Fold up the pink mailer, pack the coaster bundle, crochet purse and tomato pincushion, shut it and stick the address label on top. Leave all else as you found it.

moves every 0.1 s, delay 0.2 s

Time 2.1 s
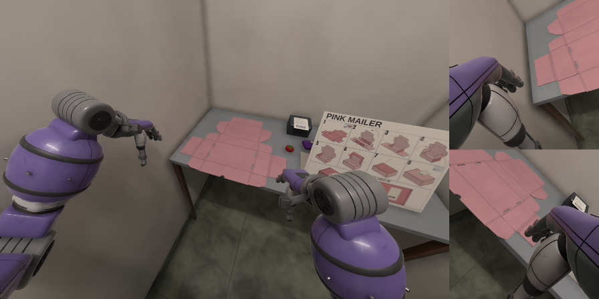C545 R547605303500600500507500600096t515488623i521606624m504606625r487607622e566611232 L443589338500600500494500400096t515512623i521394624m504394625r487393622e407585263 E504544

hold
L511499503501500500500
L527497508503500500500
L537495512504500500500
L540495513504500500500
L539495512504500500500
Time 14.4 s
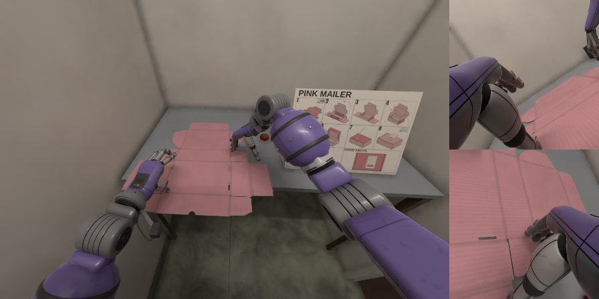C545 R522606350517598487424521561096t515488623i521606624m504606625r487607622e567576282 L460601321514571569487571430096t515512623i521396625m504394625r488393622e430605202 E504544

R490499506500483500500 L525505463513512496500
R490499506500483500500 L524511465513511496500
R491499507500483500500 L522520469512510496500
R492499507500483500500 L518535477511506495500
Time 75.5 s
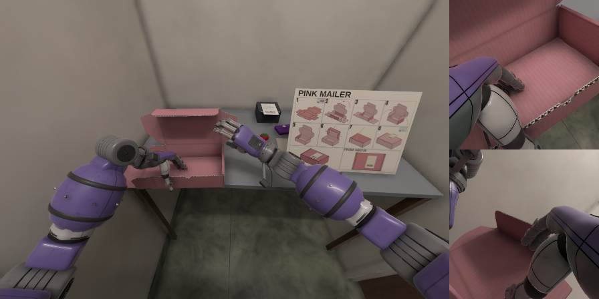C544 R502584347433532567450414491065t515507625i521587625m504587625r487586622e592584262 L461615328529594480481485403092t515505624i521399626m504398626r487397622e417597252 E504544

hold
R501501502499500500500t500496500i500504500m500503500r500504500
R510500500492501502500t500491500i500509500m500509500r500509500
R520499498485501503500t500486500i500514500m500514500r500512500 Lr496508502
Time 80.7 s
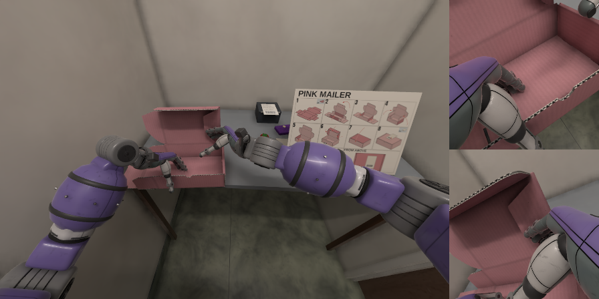C544 R489589345411544511512499599096t515488623i521604625m504606625r488607622e591568277 L461615328529593479481484403093t516508624i521403627m505397625r488394619e417597252 E504544

R515500471496493500500m500499500e526482487 Lt500498501i500496499m499503501
R514499472496493500500 Lt499499500m499502501
R509499483 Lt499499501i500498500
R503501495 Lt499500500i500499500m499500501
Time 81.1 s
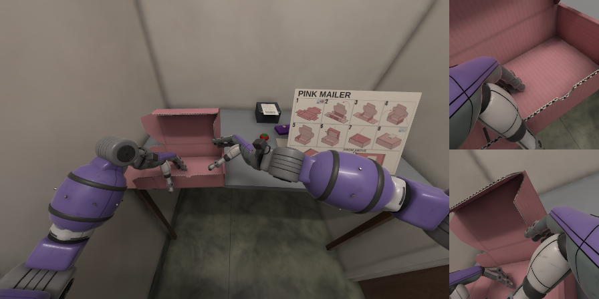C544 R496588331411545503505503600096t515488623i521603625m504607625r487607621e601565269 L461615328529593479482484403095t517508624i521399626m505397625r488394619e417597252 E504544

R500502500499499500500 Lt499501500
Li500498499
Lt499500500
hold
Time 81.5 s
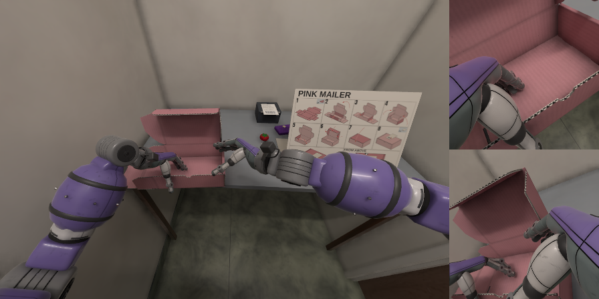C544 R497588327410544500502504600096t515488623i521602625m505606625r487607621e605562267 L461615328529593479482484403096t516509624i521398626m505398625r489395619e417597252 E504544

hold
L503522495
R500500502
hold
R500501501
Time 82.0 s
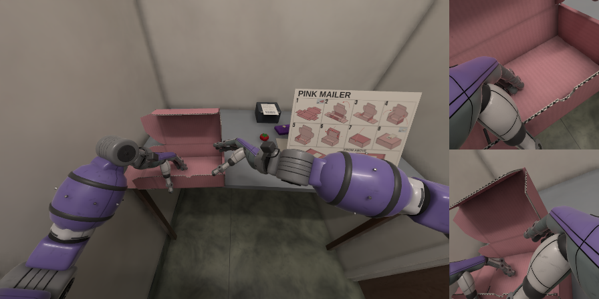C544 R497588327410544500502504600096t515488623i521602625m505606625r487607621e605562267 L461615328529593479482484403096t516510624i521397625m506399625r489395619e417597252 E504544

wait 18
Ri500503499
hold
hold
hold
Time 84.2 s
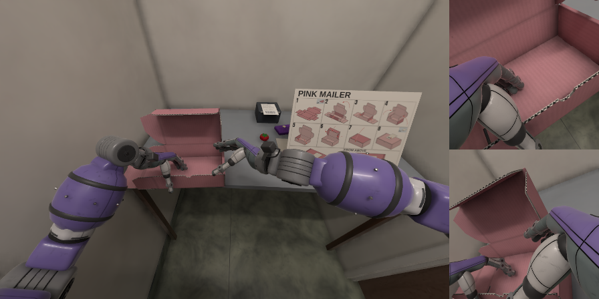C544 R497587327410544500502504600096t515488623i521603625m505606625r487607621e605562267 L461615328529593479482484403096t516510624i521397625m506399625r489395619e417597252 E504544

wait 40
R496501502502497493500t500508502i500497501m499497500r500496500 Lt499496501i500502501m498500501
R493501501504495486500t500514502i500492501m499492500r500490500 Lt499484504i500508503m499504501
R491502500504494484500t500516501i500489500m500488500r500487500 Lt500469504i499517504m499508501
R491502499504494484500t500512500m500488500r500487500 Lt500463502i499520503m499511501
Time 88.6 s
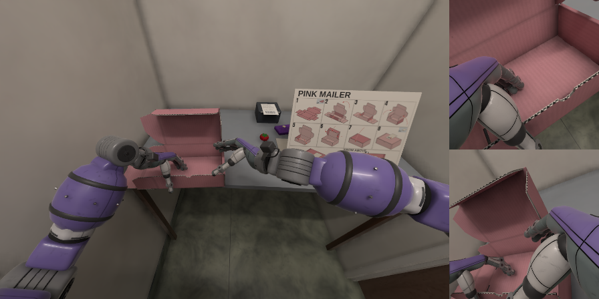C544 R497588327412548499500503600096t515489623i521604625m504606625r487606621e605560268 L461615328529593479482484403096t516510624i521397625m505399625r489395619e417597252 E504544

R492502500504494484500t500510500i500496498m500488500r500487500 Lt500469501i499513502m499510501
R492502501503494484500t500512500i500494499m500488500r500487500e487476518 L504520498t499479500i500505500
R492503501503495483500t500513500i500488500m500488500r500487500e485476518 L504514499t499494500i500496499m499500500
R492504500503496483500t500511500i500487500m500488500r500488500e483480517 L503507499t498505500i501491498m499497500
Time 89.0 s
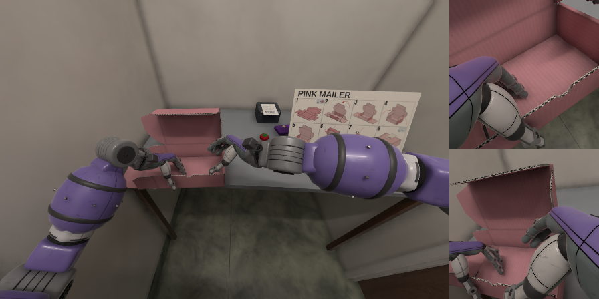C544 R494588326426568496491497600070t515506625i521592625m504591625r487590621e601552276 L461616328529593479482484403061t517487627i520417629m505406625r489391618e417598251 E504544

R493506498502499484500t500509500i500488500m500488500r500488500e481485516 L503501499t498510500i501486498m499495500
R494509497500504484500t500508500i500488500m500488500r500490500e478488516 L503495500t499512499i501485498m500494500
R494510496499506483500t500502500i500489500m500495500r500496500 L502490501494500500500t499505499i500493498m500501500r499512502
R494510495499506483500t500503500i500495500m500495500r500497500 L500487502497498502500t500494500i500501499m500503500r500500501
